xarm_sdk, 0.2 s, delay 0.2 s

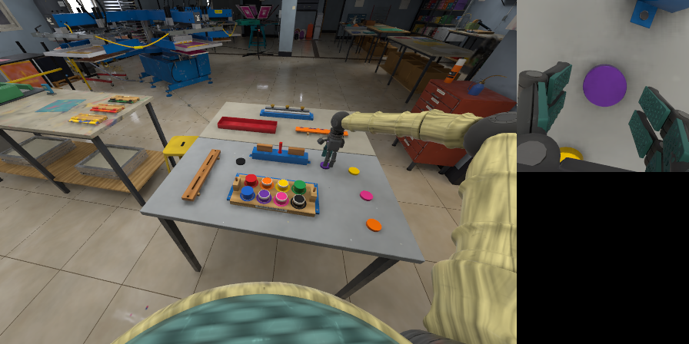R 865 -445 51, 1 1 -100, 97 -26 0, 76. Base. Head -4 43. Camera 133 -7 680, 72 -6 -69, -8 -100 0
arm.set_servo_cartesian([864.6, -445.0, 51.2, 179.8, -0.4, 75.1])
arm.set_gripper_position(579)
base.move(0.0, 0.0, 0.0)
head.move(-4.4, 43.4)

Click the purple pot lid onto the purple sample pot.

arm.set_servo_cartesian([867.0, -446.0, 38.2, 179.7, -0.3, 75.0])
